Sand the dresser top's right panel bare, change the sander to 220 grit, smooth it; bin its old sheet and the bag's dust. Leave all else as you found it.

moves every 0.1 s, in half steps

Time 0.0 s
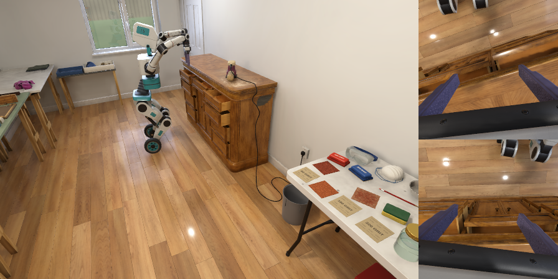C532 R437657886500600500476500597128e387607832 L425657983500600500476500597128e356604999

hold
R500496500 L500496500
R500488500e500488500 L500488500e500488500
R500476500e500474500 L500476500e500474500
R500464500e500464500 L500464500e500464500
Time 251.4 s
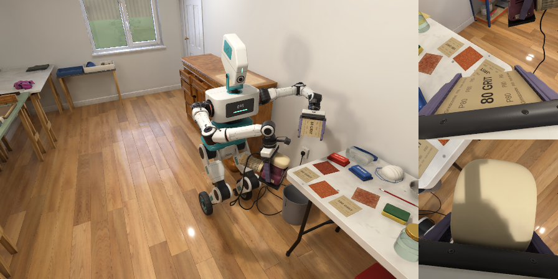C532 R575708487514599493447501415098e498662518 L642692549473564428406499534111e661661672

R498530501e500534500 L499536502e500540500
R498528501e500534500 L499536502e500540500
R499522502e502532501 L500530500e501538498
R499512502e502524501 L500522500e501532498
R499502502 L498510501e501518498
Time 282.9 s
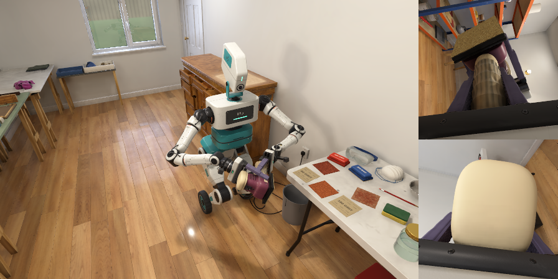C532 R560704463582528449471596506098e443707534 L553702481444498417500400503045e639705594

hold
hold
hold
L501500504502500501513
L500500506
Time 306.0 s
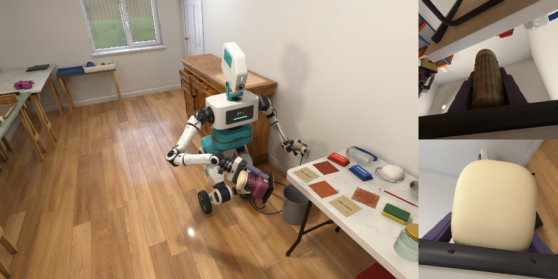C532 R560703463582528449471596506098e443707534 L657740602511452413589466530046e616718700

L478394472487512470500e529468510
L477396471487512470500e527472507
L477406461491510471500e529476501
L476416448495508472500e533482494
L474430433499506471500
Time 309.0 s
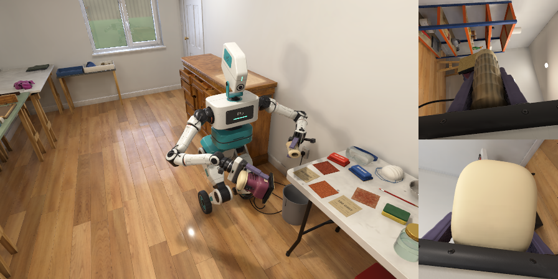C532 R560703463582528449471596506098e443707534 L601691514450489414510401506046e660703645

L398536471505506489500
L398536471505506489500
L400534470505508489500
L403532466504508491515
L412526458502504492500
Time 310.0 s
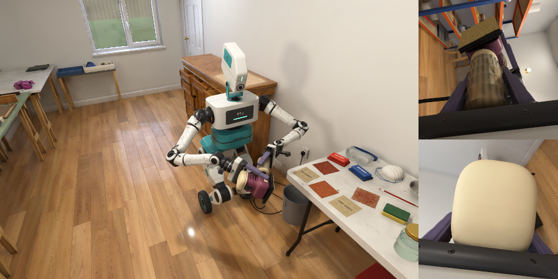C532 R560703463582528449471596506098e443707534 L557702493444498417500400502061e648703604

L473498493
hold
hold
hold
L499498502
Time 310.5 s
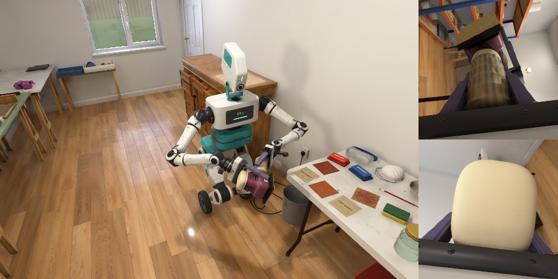C532 R560703463582528449471596506098e443707534 L555702492444499417500400502061e646703602

L498498499
L495496497
L494496492
L495498488
L497498489
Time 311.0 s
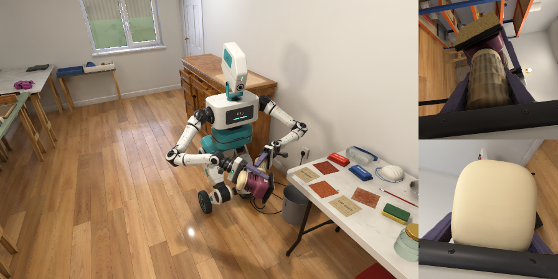C532 R560703463582528449471596506098e443707534 L554702490444499417500400502061e645703600

L499498489
L499498487
L497498487
L497498489
L497498489
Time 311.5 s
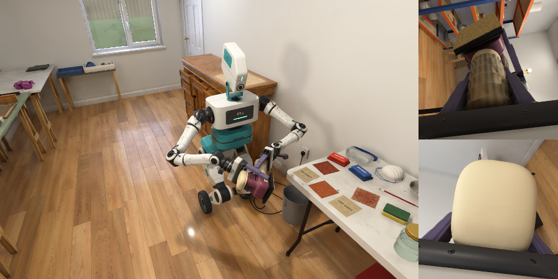C532 R560703463582528449471596506098e443707534 L553702486444499417500400502061e643703597

L499498489
hold
hold
L498498493
L497498487
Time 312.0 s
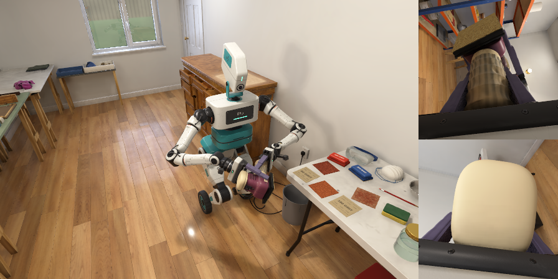C532 R560703463582528449471596506098e443707534 L553702484444499417500400502062e642703596

L496498482
L498498483
L498498483
L496498482
L497498481502500501500
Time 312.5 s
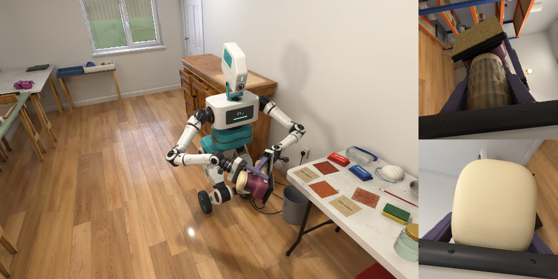C532 R559703462581528449471596507098e443707534 L552702480444498417500400502062e639703593

L497498481
L499498479
L499500479
L501500482
L502500484
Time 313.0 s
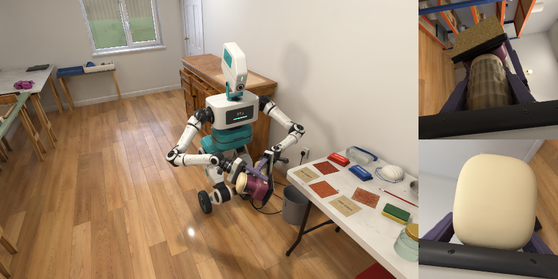C532 R559703461580528447471595506098e443707534 L551702477444499417500400501063e637702591

hold
L502498486
hold
L501498488
L503498490500500500515
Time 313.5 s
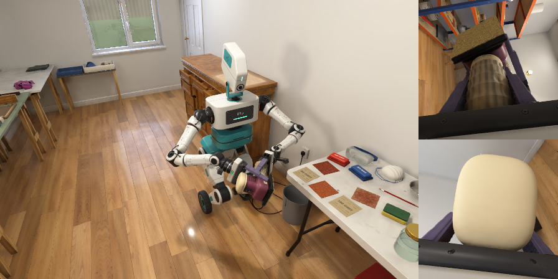C532 R559703461580528446471595507098e443707534 L551702477444499417500400501063e637702591

L502498499
L504498507
L503500513
L502500515500502500504
hold
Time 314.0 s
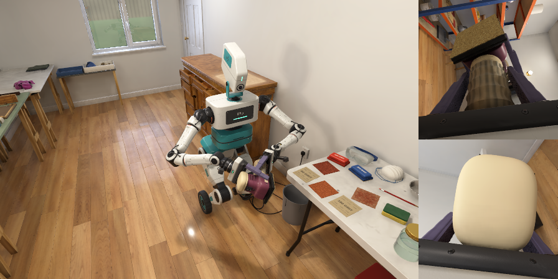C532 R560703463582528449471596506098e443707534 L552702480445499417500400501082e639702593

L498498506
hold
hold
hold
L510500511498502499504
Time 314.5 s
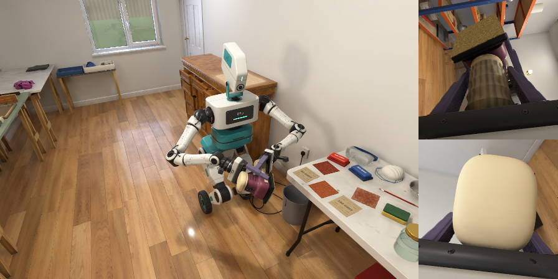C532 R560703463582528449471596506098e443707534 L552702481444499417500400501082e639702593

L517500523
L525498538
L533498548
L541500558
L544498567
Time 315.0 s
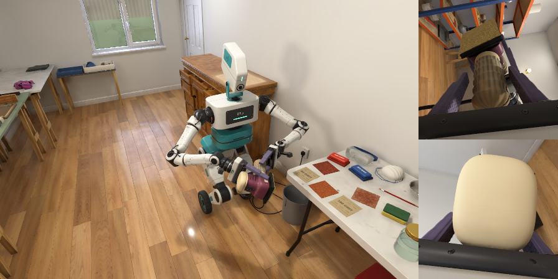C532 R560703463582528449471596506098e443707534 L562702493444499417500400502086e648703604

L542496575
L537498578
L525498579
R499494502501498502500 L521496576498500499503
R504496507507486514500 L549494558497504489500
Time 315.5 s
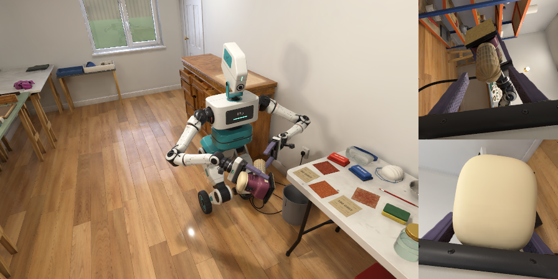C532 R560704464582530452469595507098e443706534 L571702514444499417498400502086e657702624

R507498512512474526500 L582490540497508479505
R509494515513468530500 L599488534496510474500
R508494517511468530500 L599488532497510472500
R510494517507466529500 L599490532497510472500
R512496518503466530500 L601488533496510474505
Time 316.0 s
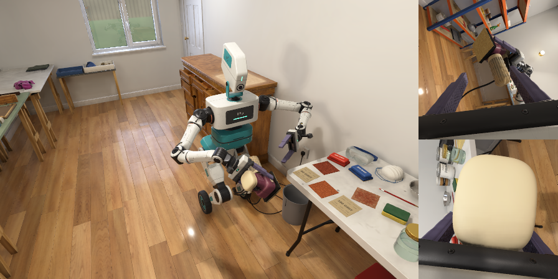C532 R563705468580557483442582502098e453695524 L598699523438512422474404506096e665685644

R512494518498466531500 L601490533496510474500
R512494518496466530500 L601490533495510472500
R512494518494464530500 L599490532495508472500
R513494520492464529500 L599490532496508474504
R513494520489464526500 L601490533496510474500
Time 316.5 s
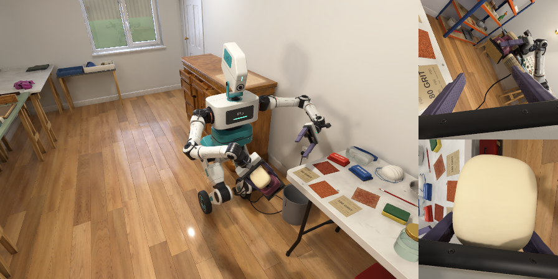C532 R567706473562578506425562475098e472683517 L626697532437525427451414513100e665678656

R513496520487464526500 L593490531496510474500
R513496520485464525500 L557492519498506483500
R513496522483464525500
R512498524482464522500
R512498526478464519500 L498500501
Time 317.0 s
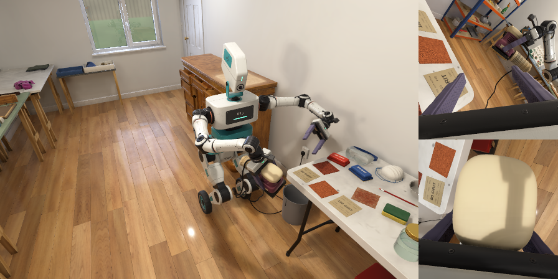C532 R571708479540591512429539441098e489673516 L637695535437531429443420516100e665676657

R512498526476462519500
R512498526475462516500
R509500527476462514500
R509500529475462510500
R509498529473464507500
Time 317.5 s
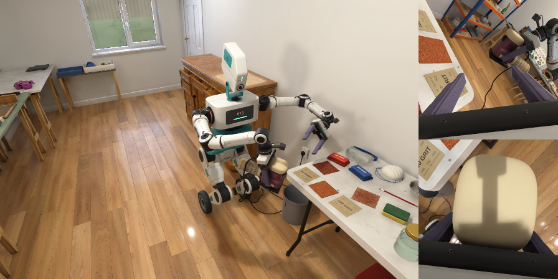C532 R575710487525597500453512413098e494671517 L637696535437531429443419516100e665676657

R507498527474466506500
R504496518484478504500
hold
R499492502500500500500
hold
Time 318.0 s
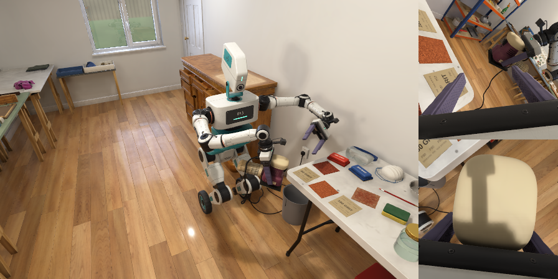C532 R576711489523597494464502407098e493671517 L637696535437531429443419516100e665676657

R498490501
hold
hold
R499488502 L500496500
R499482502e500488500 L500488500e500490500
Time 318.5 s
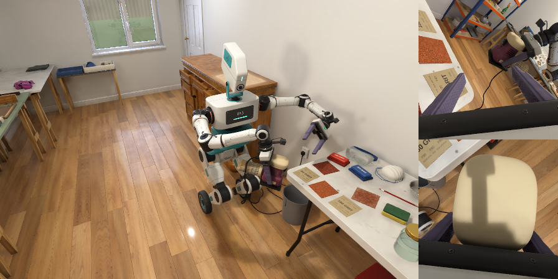C532 R576711489523597494464503407098e493671516 L637695535437531429443419516100e665676657

R499470502e500478500 L499478502e499478502
R498460501e500466500 L499470502e499468502
R498452501e500456500 L499462502e499460502
R498444499e500450500 L499452502e500456500
R498436499e502444501 L499444502e500454500
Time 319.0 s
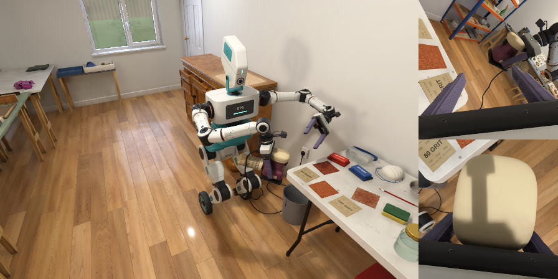C532 R575700489524597494464503407098e493662517 L637684535437531429443419516100e665667657

R499436502e502444501 L499444502e500454500
R499444502e502450501 L499450502e500454500
R498446501e500452500 L498454501e500454500
R498446501e500452500 L500456500e500456500
R498446501e500450500 L499456502e500456500
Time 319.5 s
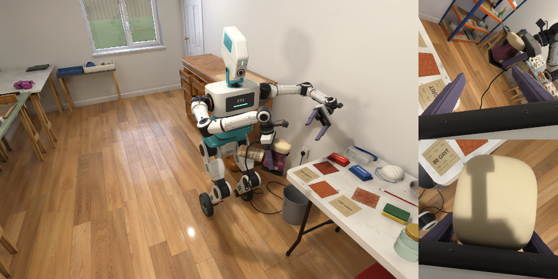C532 R575686489524597494464503407098e493649517 L637671535437531429443419516100e665654657

R499446502498498501500e500450500 L499454502e499454502
R500446500e502450501 L499452502e499454502
R498446501e502452501 L499456502e500456500
R498446501e500450500 L499456502e500456500
R498446501e500450500 L499454502e500456500
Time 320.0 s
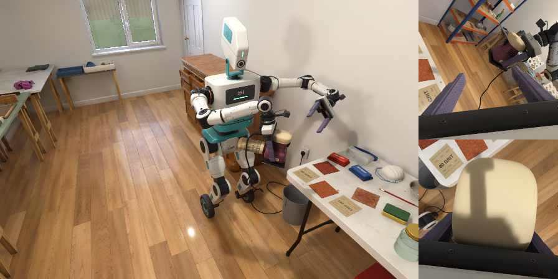C532 R576674489524597493464502407098e493636517 L637658535437531429443419516100e665642657

R498446499e502450501 L499454502e500456500
R498448501e502450501 L499456502e500456500
R499448502e500452500 L500456500e500456500
R498448501e502452501 L499456502e500456500
R498452501e500454500 L499460502e499456502
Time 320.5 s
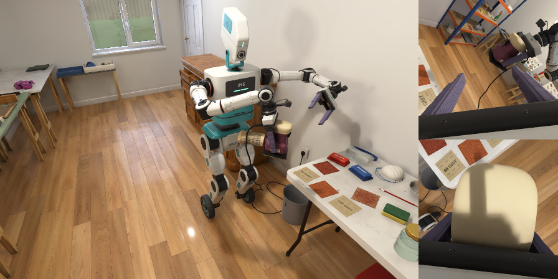C532 R576662489524597493464502407098e493624517 L637646535437531429443419516100e665629657

R498462501e500460500 L498468501e499460502
R498472501e500476500 L498480501e500474500
R498482501e504490501 L499492502
Re502494501
hold
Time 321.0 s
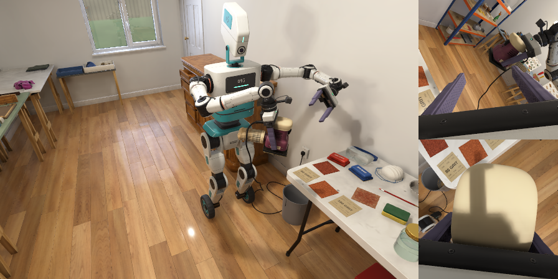C532 R576659489524597493464502407098e493620517 L637643535437531429443419516100e665624657

L499496502
hold
hold
B498500505
B494500517
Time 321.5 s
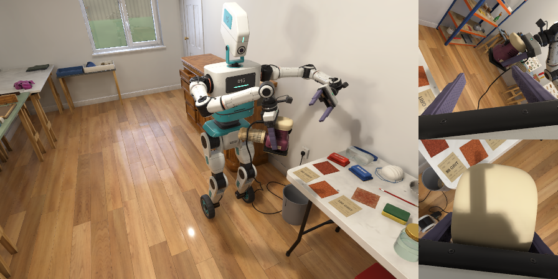C532 R577659490524597494465502406098e493620517 L637643536438531428443419515100e665624658

B488500531
R500488506 L502496507500498500500 B483499543
B480499554
R499488504 L499498504 B477499563
R499490502 B475498568
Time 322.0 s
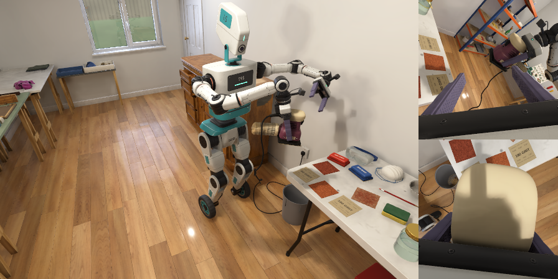C532 R599658512524597498485502401098e510619521 L649643569454531417441419503100e653624690

L499498504 B473498571
B473498572
R498490501 B474498570
B476499564
B479499557
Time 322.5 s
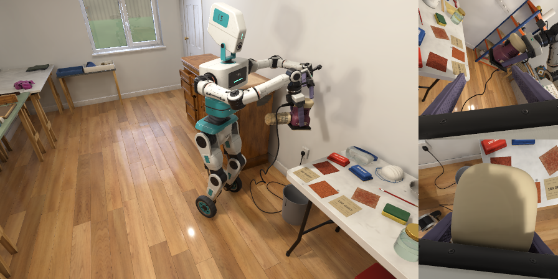C532 R619658547524597504511502401098e532619532 L653643615477531408442419487100e624624734

B483499547
R497492497500500500500 B487499535
L499500498 B492500522
R497492497 L499500498
R497492497 L499500496 B498500500
